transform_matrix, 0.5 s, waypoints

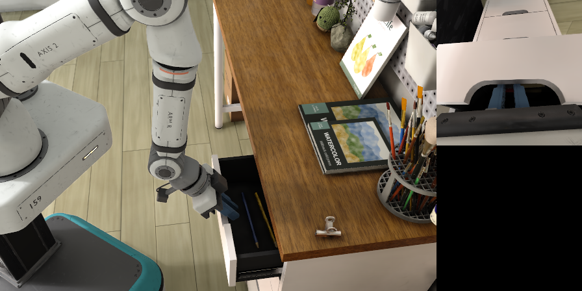R 464 228 69, 52 31 -79, -59 80 -8, 14. Camera 754 -302 905, -37 59 -72, 85 52 -1
matrix: -0.609 -0.595 0.524 0.464 -0.513 0.800 0.311 0.228 -0.604 -0.080 -0.793 0.069; gripper: 0.014

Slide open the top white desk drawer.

matrix: -0.731 -0.626 0.273 0.428 -0.611 0.778 0.150 0.199 -0.306 -0.057 -0.950 0.065
